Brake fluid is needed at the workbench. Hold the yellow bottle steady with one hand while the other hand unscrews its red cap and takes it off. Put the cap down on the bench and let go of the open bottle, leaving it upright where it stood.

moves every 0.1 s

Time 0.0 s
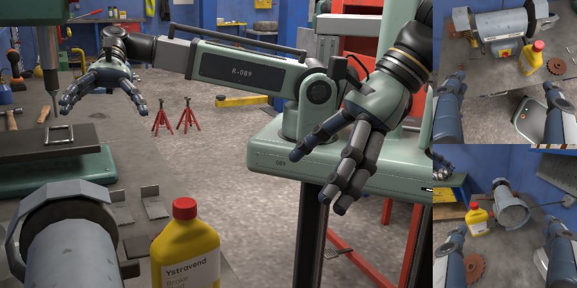C521 R449557448510539409402489485126t500425646i512574647m488574647e468538503 L535558375439579490489505599126t500575645i512426647m488426647e586520399

R501499499t500501500i500499500m500499500
R503499496503502498500t500512500i500488500m500488500 L499502500501502501500
R506498492507506494500 L496507500501505502500
R512498484514511489500t500511499i500489499m500489499 L492514499502509504500
R519498476519517484500t500507499i500490499m500490499 L487521500503514506500
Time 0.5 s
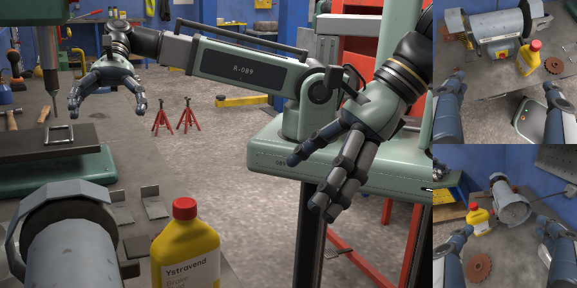C521 R451557445506549413400499493105t500438646i512560647m488560647e471535499 L532561376436577496496503600126t500575645i512426647m488426647e586522397

R525499468524523480500t500506500i500489500m500489500 L483527500505519507500
R530500462527528477500t500506500i500488500m500488500 L479532500505524509500
R534500457528532475500t500506500i500488500m500488500 L477536500506527511500
R537501454528535475500t500507500i500490500m500490500 L475539500506529512500
R539501453527539476500t500508500i500495500m500495500 L474541500507529514500
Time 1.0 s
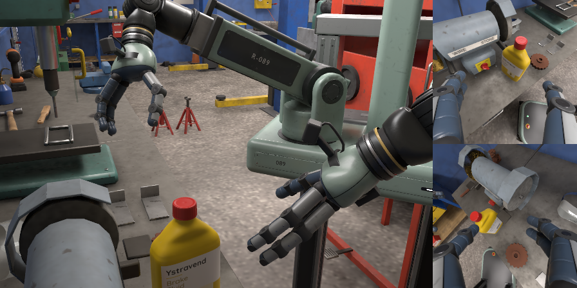C521 R466559427495581441414527544079t500448646i512544647m488544647e488521474 L522577377430566529536497593126t500575645i512426647m488426647e580538381

R540502453526541478500t500509500i500497500m500497500 L472543502507529515500
R540505452525543481500t500506500i500499500m500499500 L470545504508529516500
R540510452525544482500i500493500m500493500 L468547507508528516500
R538514455524543485500t500502500i500499500m500499500 L467547511509526515500
R533518460522540488500t500499500i500499500m500499500 L467545514509522512500
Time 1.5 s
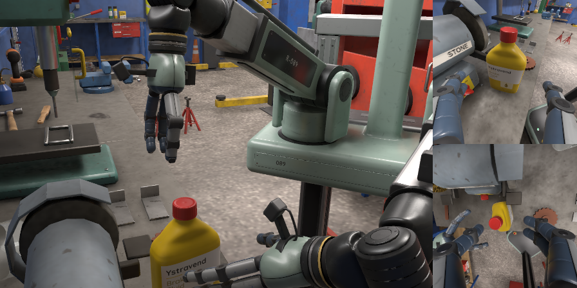C521 R484563407495598482470516594068t500455646i512540647m488540647e501514438 L508597381438543566573499569126t500575645i512426647m488426647e563566362

R526520468519533491500t500503500i500502500m500502500 L471538515508518508500
R519519477515525494500 L476529514506513505500
R511513486509516496500 L485518510503508503500
R505506494 L493508506
hold
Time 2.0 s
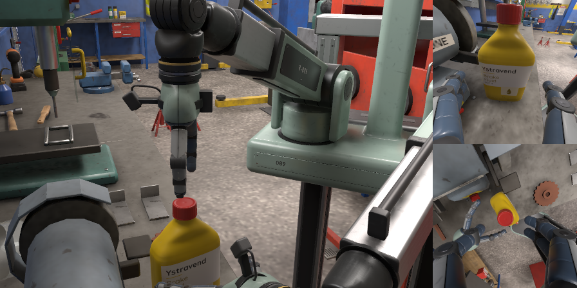C521 R490570399500600500501500600066t500457646i512541647m488541647e504518418 L500608386447534578583500556126t500575645i512426647m488426647e548582357

hold
R501499500500500500500
hold
hold
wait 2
L500498500
